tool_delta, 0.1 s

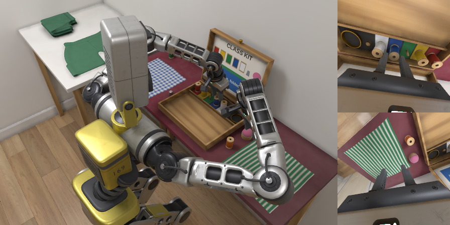R 270 772 678, 19 98 7, -34 0 94, 40. L 196 874 983, 17 98 13, -61 0 79, 32. Base. Camera 934, -2 70 71, 100 3 0

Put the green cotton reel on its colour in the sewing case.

R500500500 L494516470500500498516 B500500500
